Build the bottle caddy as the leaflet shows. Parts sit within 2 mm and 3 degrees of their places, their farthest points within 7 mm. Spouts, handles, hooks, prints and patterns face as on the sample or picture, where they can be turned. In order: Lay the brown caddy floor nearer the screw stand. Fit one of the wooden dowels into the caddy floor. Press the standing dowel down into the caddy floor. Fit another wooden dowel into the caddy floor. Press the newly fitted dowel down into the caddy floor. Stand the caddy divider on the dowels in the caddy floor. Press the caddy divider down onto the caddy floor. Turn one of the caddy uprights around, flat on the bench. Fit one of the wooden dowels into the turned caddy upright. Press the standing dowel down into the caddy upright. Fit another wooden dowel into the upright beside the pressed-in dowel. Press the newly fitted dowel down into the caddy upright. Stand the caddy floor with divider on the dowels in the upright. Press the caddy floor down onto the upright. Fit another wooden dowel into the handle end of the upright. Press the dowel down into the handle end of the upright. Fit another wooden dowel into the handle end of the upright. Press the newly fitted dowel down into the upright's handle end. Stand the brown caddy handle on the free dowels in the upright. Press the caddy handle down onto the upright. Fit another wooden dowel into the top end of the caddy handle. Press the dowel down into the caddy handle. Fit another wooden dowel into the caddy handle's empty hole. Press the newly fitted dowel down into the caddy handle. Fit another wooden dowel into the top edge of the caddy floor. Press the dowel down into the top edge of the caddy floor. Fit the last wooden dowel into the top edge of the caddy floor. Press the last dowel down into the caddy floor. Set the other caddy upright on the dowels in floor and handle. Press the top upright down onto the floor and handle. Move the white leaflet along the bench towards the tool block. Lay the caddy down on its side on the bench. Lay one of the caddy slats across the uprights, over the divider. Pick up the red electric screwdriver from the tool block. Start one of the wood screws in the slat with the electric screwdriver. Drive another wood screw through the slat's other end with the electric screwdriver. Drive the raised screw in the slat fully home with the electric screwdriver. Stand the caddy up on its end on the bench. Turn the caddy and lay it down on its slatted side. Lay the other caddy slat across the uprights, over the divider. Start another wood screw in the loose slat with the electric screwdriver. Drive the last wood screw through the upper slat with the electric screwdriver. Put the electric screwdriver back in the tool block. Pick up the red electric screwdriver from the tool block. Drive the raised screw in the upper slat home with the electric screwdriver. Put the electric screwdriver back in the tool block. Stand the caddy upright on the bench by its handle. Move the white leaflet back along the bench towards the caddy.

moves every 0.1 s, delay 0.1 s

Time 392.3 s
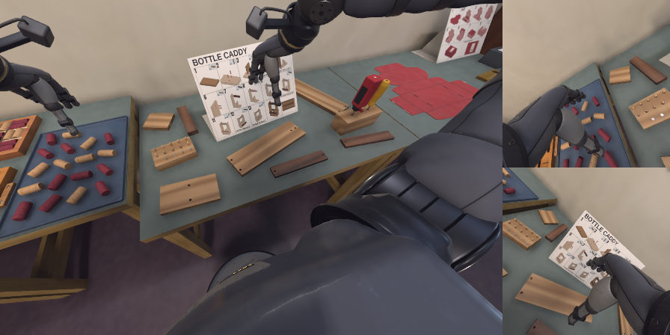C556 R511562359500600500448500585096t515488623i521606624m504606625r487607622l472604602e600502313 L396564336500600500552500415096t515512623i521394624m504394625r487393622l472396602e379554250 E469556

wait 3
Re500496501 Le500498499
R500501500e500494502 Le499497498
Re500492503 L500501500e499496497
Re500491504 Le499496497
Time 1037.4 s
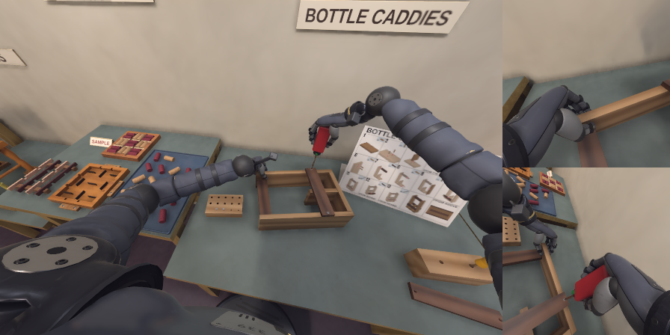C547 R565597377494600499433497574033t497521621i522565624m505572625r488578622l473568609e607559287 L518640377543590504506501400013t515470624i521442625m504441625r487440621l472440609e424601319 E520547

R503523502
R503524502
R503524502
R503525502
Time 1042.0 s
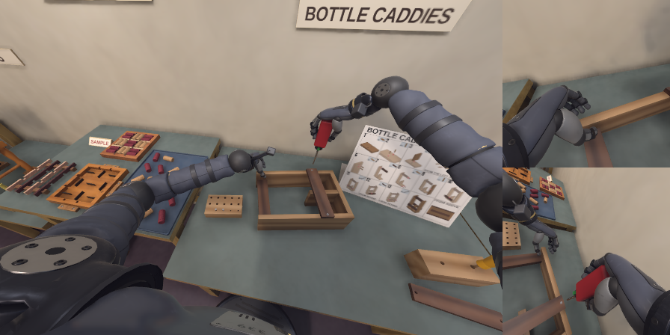C547 R564591376493600499433496574032t493523620i521566624m505573625r488579621l473568609e607556285 L514632376543590503507501400038t515480625i521427626m504427625r488426621l473424609e420597319 E520547

L497493499
hold
hold
hold
R500499500t510531492i500485495m500488496
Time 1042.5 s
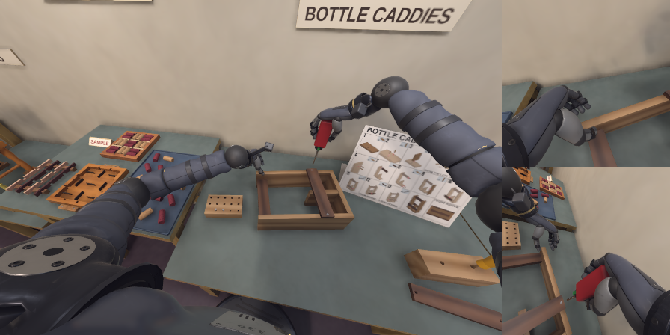C547 R564591376493600499433496574032t493523620i521566624m505573625r488579621l473568609e607556285 L513630376543590503507500400038t515480625i521427626m504427625r488426621l473424609e419596319 E520547

Re501495499 L500501500e500496499
R500500499e502492498 Le500493497
R500499499e502491498 Le501491496
Re501492499 Le501490495
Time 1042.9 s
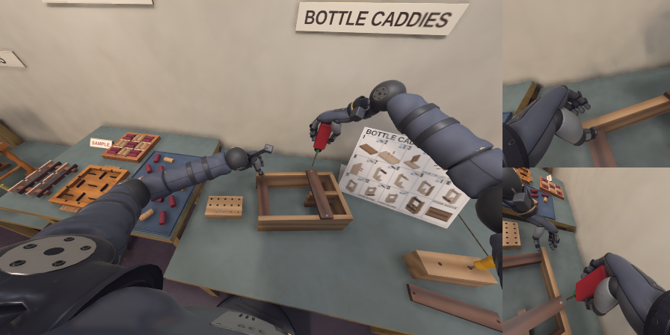C547 R564595376493600499433496574032t494522621i522566624m505573625r488579621l473568609e607558285 L513634376543590503506500400038t515480625i521427626m504427625r488426621l473424609e419597319 E520547

Re500491499 Le501488495
Re500490499 Le501487495
Re500490499 Le501487495
Re500490499 Le502487496
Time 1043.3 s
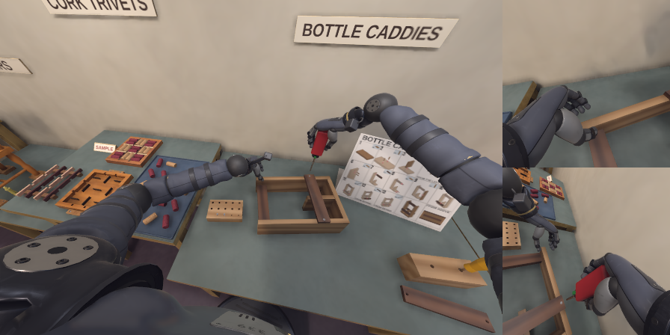C547 R564603376493600499433496574032t494522621i522566624m505573625r488579621l473568609e607562284 L513642376543590503506500400038t515480625i521427626m504427625r488426621l473424609e420600317 E520547

Re500491499 Le502488496
Rr500495500e499492499 L500499499e502489496
R500498500e499493499 Le501491497
Re500494499 Le501494498
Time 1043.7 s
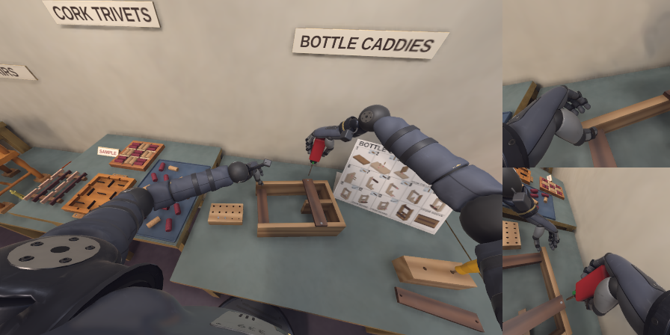C547 R564610376493600499433496574032t494522621i522566624m505573625r488579622l473568609e607565284 L513649376543590503506500400038t515480625i521427626m504427625r488426621l473424609e420602315 E520547

R499498499
hold
hold
hold
hold
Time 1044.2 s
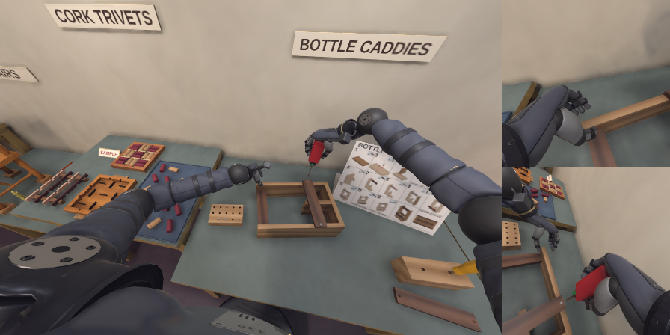C547 R564611376493600499433496574032t494522621i522566624m505573625r488579622l473568609e607565284 L513650376543590503507500400038t515480625i521427626m504427625r488426621l473424609e420603315 E520547

Lt500503500i500496500m500498500r500501500
Lt500512501i500486501m500491501r500510497l501505500
Lt500523501i501477501m501479502r501529478l503520492
Lt500526499i502476499m502472500r502533457l507536472
Lt500521497i502481497m502476499r504520453l505530458
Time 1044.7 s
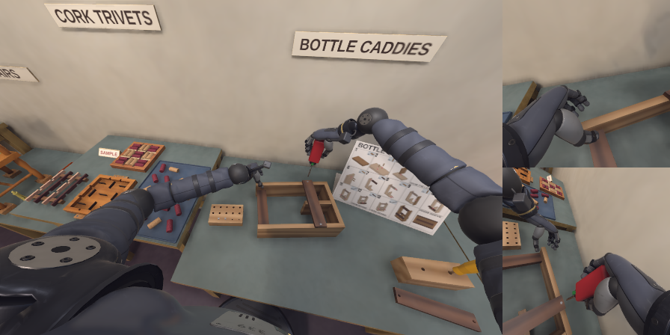C547 R564611376493600499433496574032t494522621i522566624m505573625r488579622l473568609e607565284 L513650376543590503507500400072t515497626i522408627m504412627r486448608l473440605e420603315 E520547

Lr502506471l505513462
Lr500499487l501502481
Lr500500495
R500498499 Lt500497501i500506501m500503499l500499496
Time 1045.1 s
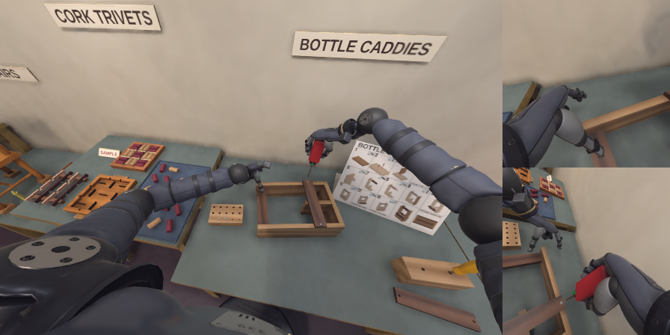C547 R564611376493600499433496574032t494522621i522566624m505573625r488579622l473568609e607565284 L513650376543590503507500400096t515512623i524394624m506394626r491460569l479462563e420603315 E520547

R503497496500501500500 L503497500t500489501i500516501m500512499
R507494491500502499500 L507494501t500489501i500515501m500511500r500500499
R513489483501504499500 L516491501501501500500t500487500i500512500m500513500
R520485475501506499500 L525490501t500489500i500512500m500512500
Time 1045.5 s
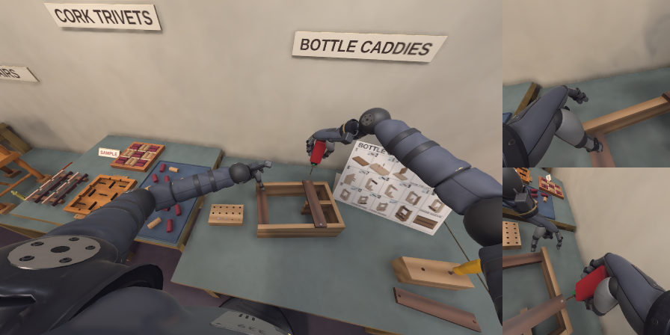C547 R566609373494600499434497575032t494522621i522566624m505573625r488579622l473568609e612565280 L515648376543590503506500400079t515502624i524410625m506404625r490460566l479461559e423603316 E520547

R526482468500507500500 L534491500500502500500t500487500i500512500m500512500
R529479463500508500500 L541493500500502500500t500487500i500511500m500512500
R530478461500508499500 L544499499500502500500t500488500i500505500m500511500e540501508
R530478462499508499500t514530493m500487495r500495499 L544505498t500497500i500504500m500505500e540501506
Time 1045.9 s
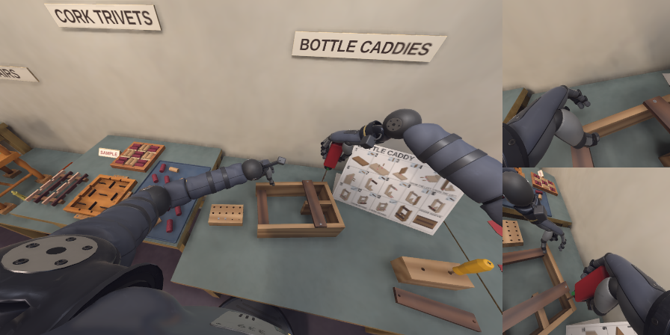C547 R577602360494600501443496582030t491524620i523565624m506573625r488578622l473568609e625561265 L530645377543590502504501400050t515486624i524423625m506420625r490460566l479461559e437604320 E520547

R529478462499509499500 L538509498500501501500t500498500i500502500m500504500
R529478461499509499500 L531510498t500501500m500501500
R529477461499509499500t515530493e518485459 L521507499t501494499i500503499m500504499r500499499l500500499
R529477462499508499500 L513505498t500499500i500501500m501500500r500499500l500501500
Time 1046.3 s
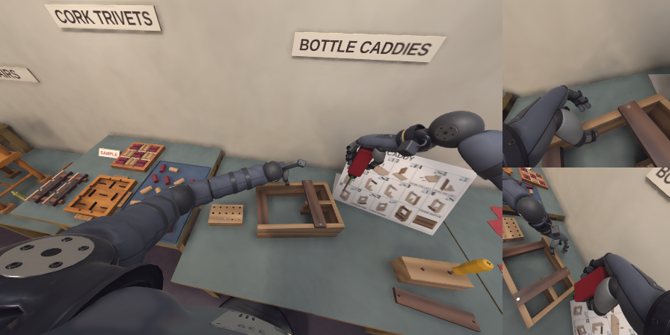C547 R590593343496600501454498589031t491523620i523565624m506573625r488578622l473568609e634556247 L546650376542591501502500400043t515483624i524426625m506425625r490460566l479461559e451605320 E520547

R529477462500508499500 L506502499t500493499i500503499m500503499r500500499l500500499
R529478462500509499500t515531493i498486495m499488496 Lt500500501i500498500m500499500r500500501l500500501
R530478462499509499500
R530478462499508499500 Lm500499501
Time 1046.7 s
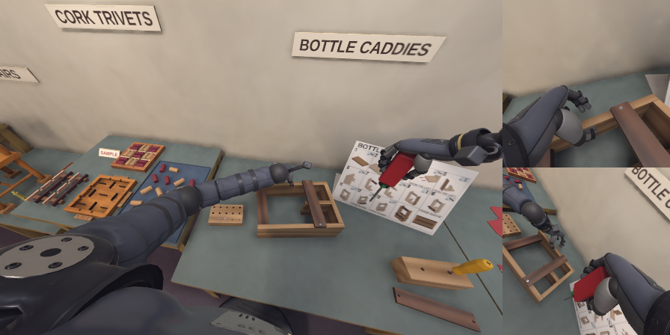C547 R603584327497600501467498594031t492523620i523565624m506573625r488577622l473568609e639553228 L548651376542591501502500400037t515479624i524427625m506426624r490460566l478461559e453606320 E520547

R529477462499508498500 Lt500501500
R529478462499508498500t516531493r500496500
R526480465500508499500
R523483470500507499500
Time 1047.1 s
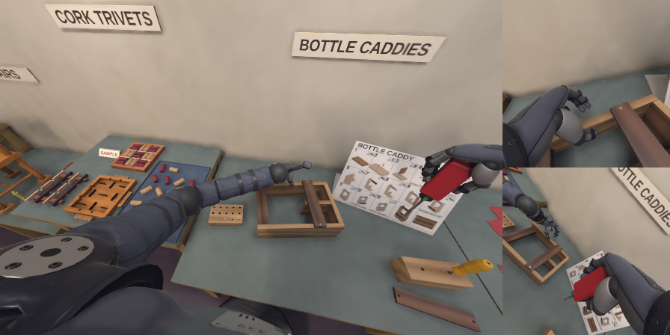C547 R616575311499600501478499598031t493523620i523565624m506573625r487577622l473568609e639550211 L548651376542591501502500400040t515481625i524426625m506426625r490460566l478461560e453606320 E520547

R516487479499505499500
R510492488499503500500
R504496495t515532492r501495499
hold
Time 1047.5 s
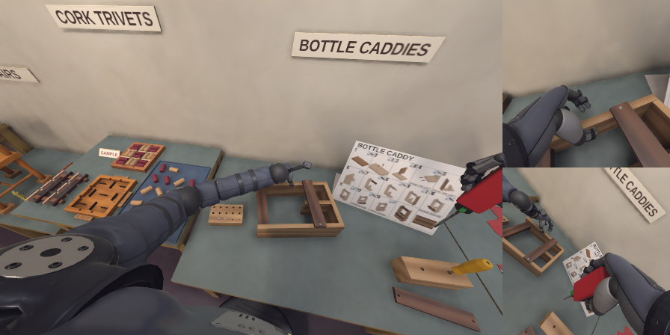C547 R622571303500600500485500599032t494522621i523565624m506573625r487577622l473568609e638550205 L548650376542591501502500400040t515481625i524426625m506426625r490460566l478461560e453606320 E520547

hold
hold
L500502500500501499500
L501506500
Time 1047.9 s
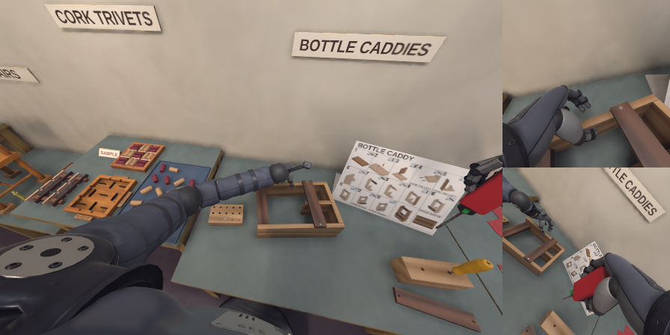C547 R622571303500600500485500599032t495522621i523565624m506573625r488576622l473568609e638550205 L548651376542591501502500400040t515481625i524426625m506426625r490460566l478461560e453606320 E520547

L502510500
L505513500
L507516500
L508517500
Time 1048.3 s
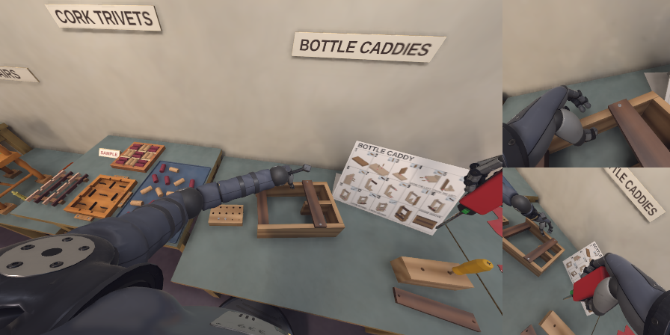C547 R622571303500600500485500599032t495522621i523565624m506573625r488576622l473568609e638550205 L550656376543590501501500400040t515481625i524426625m506426625r490460566l478461560e456607319 E520547

L508517500
L506516500500500500500
R499498500 L505513499
L504514498
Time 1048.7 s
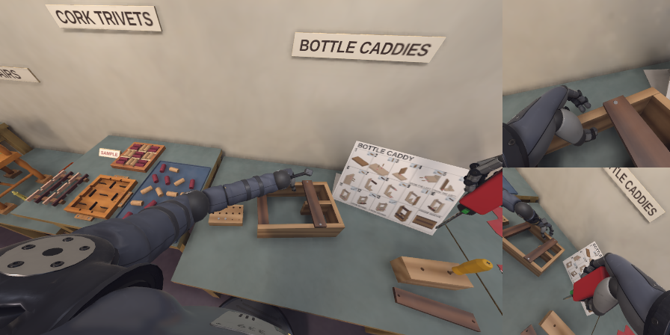C547 R622571303500600500485500599032t495522621i523565624m506573625r488576622l473568609e638550206 L553661378542591502501501400040t515481625i524426625m506426625r490459563l478461560e460608318 E520547

L504514497r499500503
R503501502 L505514497t500495500i500503501m500504500r499501504
Lt500494500i500504501m500505500r500501504
L504513496i500504500m500505500
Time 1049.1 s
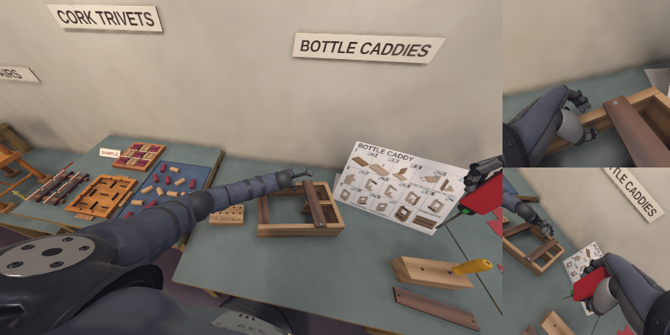C547 R622571303500600500485500599032t495522621i523565624m506573625r488576622l473568609e639550206 L554661378541591502501501400034t515477625i524428626m506429625r490459561l478461559e462608318 E520547

Lt500495500i500506500m500505500
Lt500500499i500506500m500505500
Li500505500m500505500
Li500506500m500505500
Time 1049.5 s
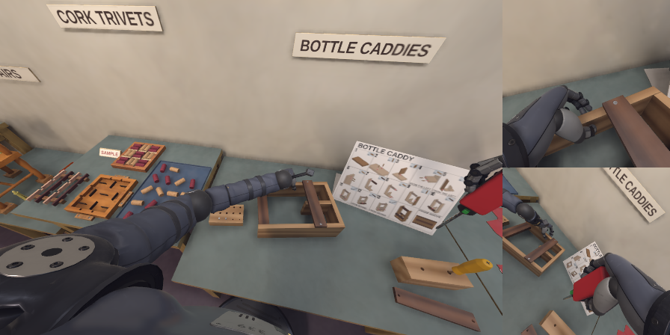C547 R622571303500600500485500599032t495522621i523565624m506573625r488576622l473568609e639550205 L554661378541591502501501400026t515476624i524434626m506435625r490459561l478461559e462608318 E520547

Li500506500m500505500
L502512496t500501501i500506500m500505500
R501500502 Li500507500m500505500
Ri498484494m499487496 Li500506500m500505500
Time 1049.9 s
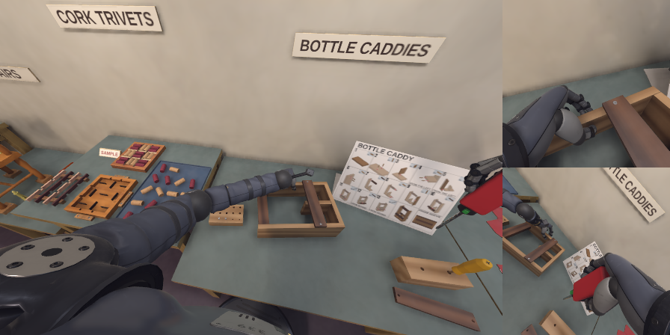C547 R622571303500600500485500599032t495522621i523565624m506573625r488576622l473568609e638550205 L554661378541591502501501400021t515477625i524442626m506441626r490459561l478461559e461608318 E520547

R501499502 Li500507500m500505500
Li500506500m500506500
Li500502499m500506500
L503513495t501487497i498507497m500504497r500500504l501500499
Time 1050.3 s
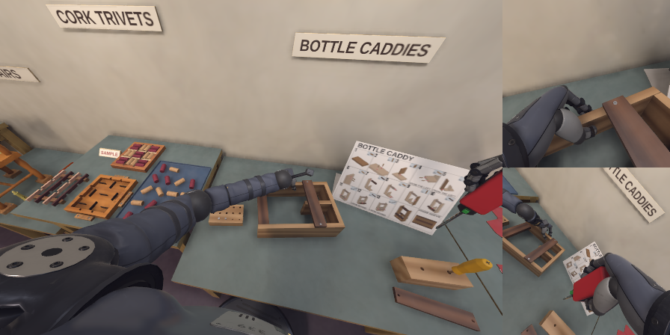C547 R622571303500600500485500599032t494522621i523565624m506572625r488576622l473568609e638550206 L554661378541591502501501400016t515477625i524446627m506446627r490460562l478461559e461608318 E520547

Lt502475493i497512494m499509494r500500501l501500498
Lt504464486i496517491m499514490r499499499l501500497
Lt504462485i495519490m499515491r499499498
Lt504461484i496520490m500516491r500499498l501499498
